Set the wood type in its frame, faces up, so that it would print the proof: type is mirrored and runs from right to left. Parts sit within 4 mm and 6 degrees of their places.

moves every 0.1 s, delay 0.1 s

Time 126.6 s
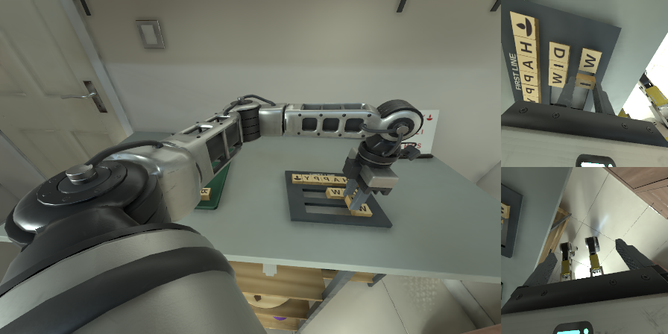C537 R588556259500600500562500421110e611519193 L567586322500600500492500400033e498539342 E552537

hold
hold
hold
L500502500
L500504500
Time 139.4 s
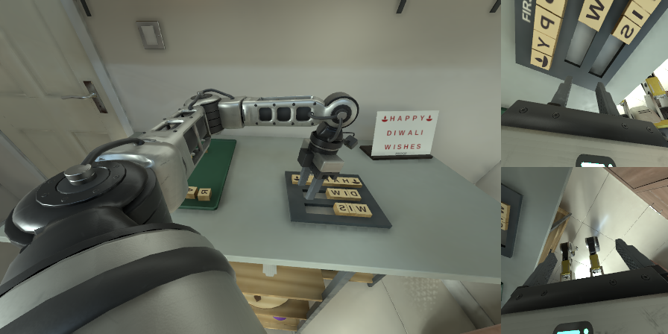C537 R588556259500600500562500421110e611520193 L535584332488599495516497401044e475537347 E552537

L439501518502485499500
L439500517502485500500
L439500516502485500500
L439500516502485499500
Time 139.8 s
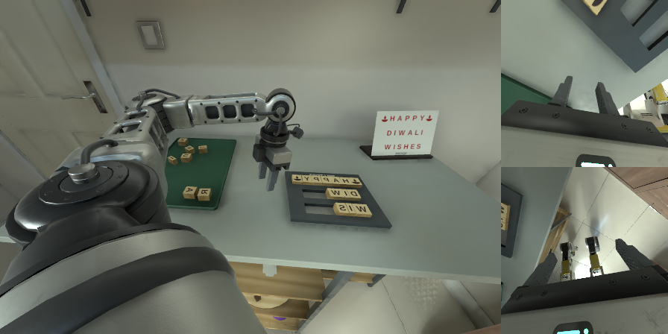C537 R588556259500600500562500421110e611520193 L505585340491600495541499409044e438536341 E552537

L439500516502485499500
L438500514502485500500
L438500513502485500500e451495456
L438500513502485499500e458498453
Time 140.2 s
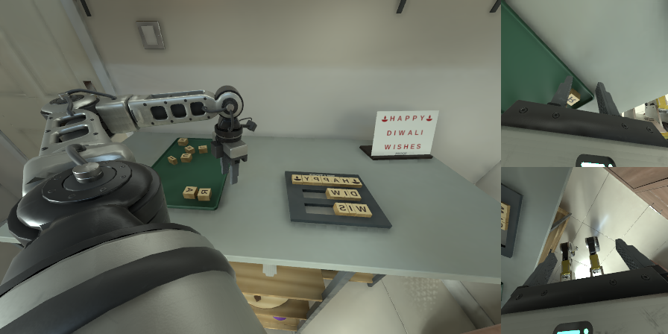C537 R588556259500600500562500421110e611520193 L482585345493600497558501419044e419534328 E552537

L438500513502484499500e464498452
L438500512502484499500e471497453
L438500511501485499500e477498456
L438500510501485499500e482500459
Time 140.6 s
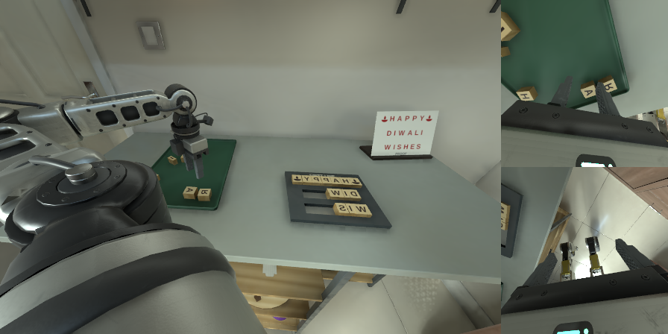C537 R588557259500600500562500421110e611520193 L455585351497600498576501435044e403533307 E552537

L439500510502485499500e488500466
L440502509501485499500e491500471
L446505508501486499500e494501478
L458508506501489499500e496502484
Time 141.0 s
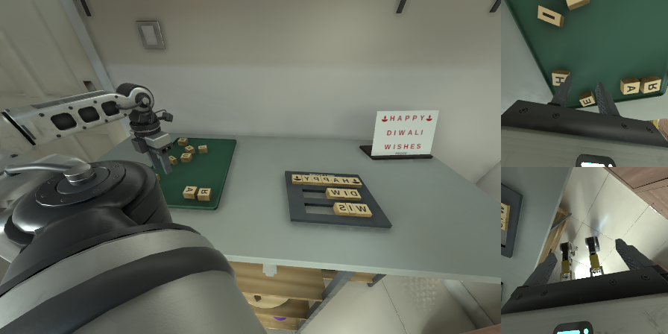C537 R588556259500600500562500421110e611520193 L426586355500600499590500456044e397533290 E552537

L472508504501493500500e498501491
L486506502e499502496
L495504501500499500500
L499502500500499500500
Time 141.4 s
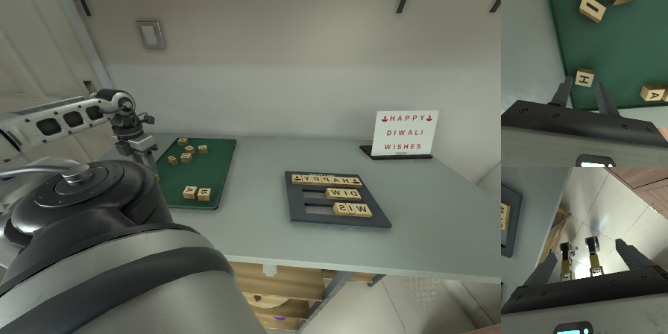C537 R588556259500600500562500421110e611520193 L418589356500600500592500462044e396534287 E552537

hold
hold
L501505500
L501511500
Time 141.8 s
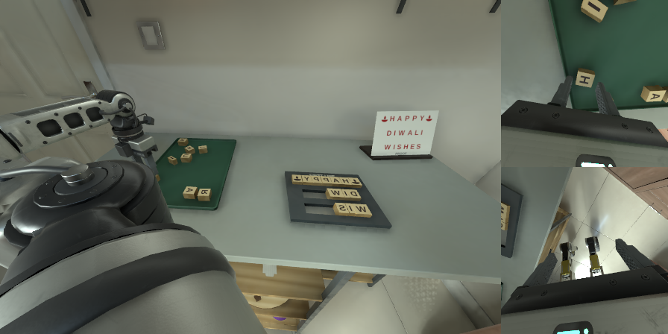C537 R588557259500600500562500421110e611520193 L418590356500600500593500462044e396534287 E552537

L501514500
L500514500
L500509500
L500503500500500500476
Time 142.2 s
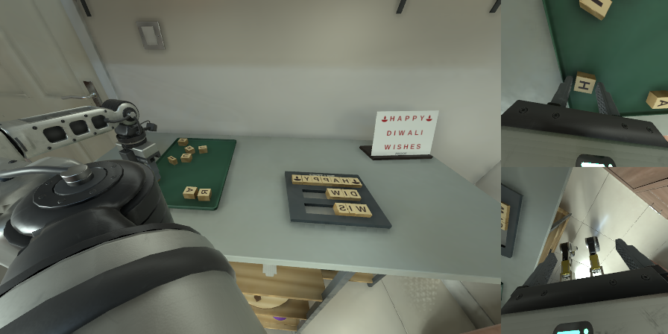C537 R588557259500600500562500421110e611520193 L418595356500600500593500462044e396534287 E552537

hold
L500500500
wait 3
L500499500
L500496500
